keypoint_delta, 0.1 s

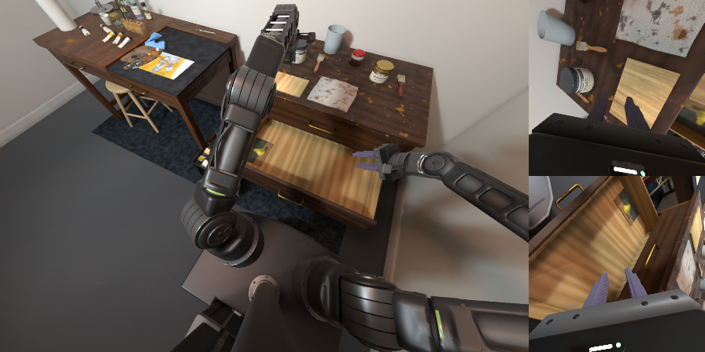R 366 581 371, -31 76 57, -36 -64 67, 35. L 117 465 795, 21 81 54, -29 58 -76, 35. Camera 1418, 0 89 46, 100 0 0

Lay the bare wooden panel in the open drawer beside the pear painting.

R500499501501500500501500500 L501511505500499502500498501
